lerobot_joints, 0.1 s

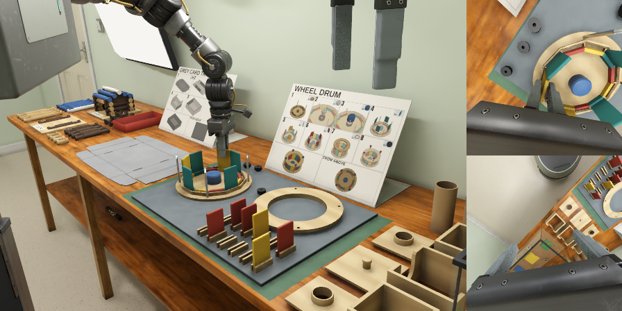R joints 124 32 -123 99 -72 26 153, 539 -285 472, 0 0 -100, 0 100 0, 110. L joints 72 57 -124 75 -40 2 -96, 431 547 80, 0 0 -100, -47 -88 0, 15. Torso joints 904. Base. Camera 358 -732 552, 7 93 -35, 99 -10 -6
{"right_j1.pos": 123.9, "right_j2.pos": 32.1, "right_j3.pos": -123.2, "right_j4.pos": 99.4, "right_j5.pos": -71.8, "right_j6.pos": 25.6, "right_j7.pos": 153.2, "right_grip.pos": 100, "left_j1.pos": 72.1, "left_j2.pos": 57.4, "left_j3.pos": -124.5, "left_j4.pos": 75.1, "left_j5.pos": -39.8, "left_j6.pos": 2.1, "left_j7.pos": -96.2, "left_grip.pos": 13, "t1.pos": 904.2, "forward.pos": 0.0, "left.pos": 0.0, "turn_left.pos": 0.0}

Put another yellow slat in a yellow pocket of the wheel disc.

{"right_j1.pos": 123.9, "right_j2.pos": 32.2, "right_j3.pos": -123.2, "right_j4.pos": 99.5, "right_j5.pos": -71.8, "right_j6.pos": 25.6, "right_j7.pos": 153.2, "right_grip.pos": 100, "left_j1.pos": 72.1, "left_j2.pos": 57.5, "left_j3.pos": -124.4, "left_j4.pos": 75.1, "left_j5.pos": -39.7, "left_j6.pos": 2.1, "left_j7.pos": -96.2, "left_grip.pos": 20, "t1.pos": 904.2, "forward.pos": 0.1, "left.pos": 0.0, "turn_left.pos": 0.0}
